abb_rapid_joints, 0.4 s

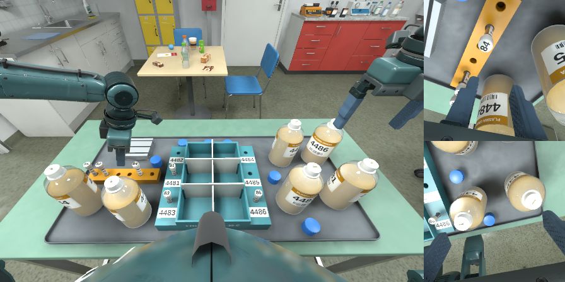R joints 103 69 -77 111 -76 112 -134, 382 -329 315, 0 0 -100, -1 -100 0, 110. L joints 114 42 -125 108 98 -87 -15, 419 261 161, -9 32 -94, -97 -26 1, 37. Torso joints 420. Base. Head 0 45. Camera 111 -1 530, 71 0 -71, 0 -100 0
T_ROB_R: MoveAbsJ [102.7,69.3,-76.6,111.4,-75.9,111.7,-134.3], vmax, fine, tool0;
T_ROB_R: g_MoveTo 110.0;
T_ROB_L: MoveAbsJ [114.4,41.8,-124.7,108.1,97.6,-86.8,-15.5], vmax, fine, tool0;
T_ROB_L: g_MoveTo 37.5;
Set_torso [420.1];
Set_base [0.0,0.0,0.0];
Set_head [-0.1,45.0];

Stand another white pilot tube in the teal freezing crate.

T_ROB_R: MoveAbsJ [102.7,69.3,-76.6,111.3,-75.8,111.8,-134.3], vmax, fine, tool0;
T_ROB_L: MoveAbsJ [111.1,51.4,-125.4,101.4,87.9,-90.5,-28.2], vmax, fine, tool0;
Set_base [-0.3,-0.1,0.0];
